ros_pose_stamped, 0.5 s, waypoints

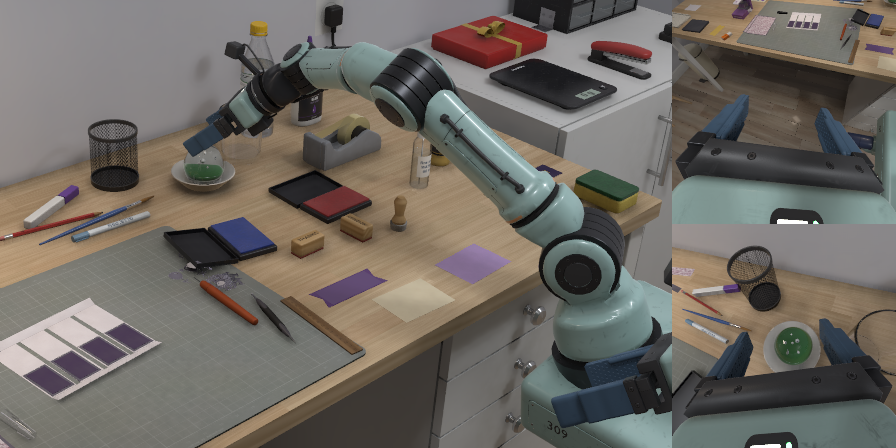R 38 -845 96, 38 -66 -64, -87 -50 0, 94. L 323 83 248, 33 -75 -57, -94 -25 -22, 94. Camera 1115 496 894, -63 -60 -49, -71 70 6
right_pose: {position: {x: 0.0382, y: -0.8447, z: 0.0961}, orientation: {x: 0.786, y: -0.453, z: 0.365, w: 0.211}}
right_gripper: {position: 0.0940}
left_pose: {position: {x: 0.3230, y: 0.0831, z: 0.2479}, orientation: {x: 0.668, y: -0.581, z: 0.421, w: 0.199}}
left_gripper: {position: 0.0940}

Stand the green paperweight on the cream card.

right_pose: {position: {x: 0.0338, y: -0.8543, z: 0.0466}, orientation: {x: 0.787, y: -0.454, z: 0.362, w: 0.209}}
left_pose: {position: {x: 0.3230, y: 0.0828, z: 0.2479}, orientation: {x: 0.668, y: -0.582, z: 0.421, w: 0.199}}
